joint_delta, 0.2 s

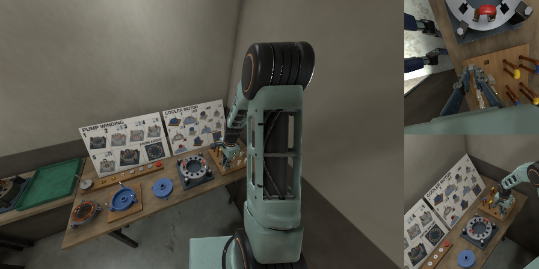R joints 1 31 -3 118 3 30 -116, 452 -25 53, 0 0 -100, 94 34 0, 13. Torso joints 424. Base. Camera 4 131 695, 74 -4 -67, -5 -100 0

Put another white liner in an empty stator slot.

R498476499499496525505493 B500500500
